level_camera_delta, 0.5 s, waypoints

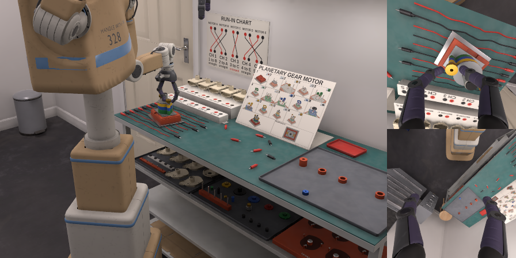R 29 170 1197, 0 100 0, 14 0 99, 126, tips 0 -74 146, 0 74 147. L -125 687 1931, 1 100 1, -87 0 50, 30, tips 0 24 146, 0 -23 146. Base. Camera 809, 0 40 92, 100 1 0

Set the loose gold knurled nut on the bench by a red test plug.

R500500500500500500500 L499501500501505501493t500496500i500504500
